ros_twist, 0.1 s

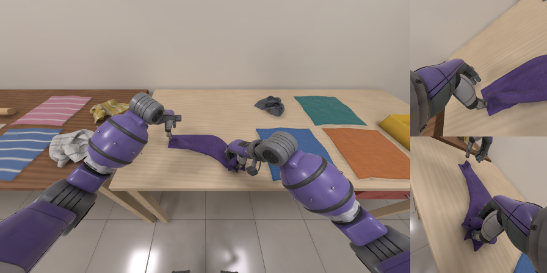R 462 -114 815, 1 0 -100, 82 57 1, 25, tips 16 28 123, 21 66 123, 4 70 124, -12 72 122. L 589 146 865, 1 0 -100, -100 0 -1, 50, tips 14 -14 124, 21 -79 125, 4 -79 126, -13 -80 121. Base. Head 0 48. Camera 171 0 1290, 67 0 -74, 0 -100 0

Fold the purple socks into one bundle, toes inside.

right_twist: {linear: {x: 0.000, y: 0.000, z: 0.000}, angular: {x: 0.00, y: 0.00, z: 0.00}}
right_gripper: {position: 0.037}
right_thumb: {thumb_x: 0.000, thumb_y: 0.000, thumb_z: 0.000}
right_index: {index_x: 0.010, index_y: 0.012, index_z: 0.004}
right_middle: {middle_x: 0.000, middle_y: 0.000, middle_z: 0.000}
right_ring: {ring_x: 0.000, ring_y: 0.000, ring_z: 0.000}
left_twist: {linear: {x: 0.000, y: 0.000, z: 0.000}, angular: {x: 0.00, y: 0.00, z: 0.00}}
left_gripper: {position: 0.050}
left_thumb: {thumb_x: 0.000, thumb_y: 0.000, thumb_z: 0.000}
left_index: {index_x: 0.000, index_y: 0.000, index_z: 0.000}
left_middle: {middle_x: 0.000, middle_y: 0.000, middle_z: 0.000}
left_ring: {ring_x: 0.000, ring_y: 0.000, ring_z: 0.000}
cmd_vel: {linear: {x: 0.000, y: 0.000}, angular: {z: 0.00}}
head: {pan: 0.00, tilt: 0.00}
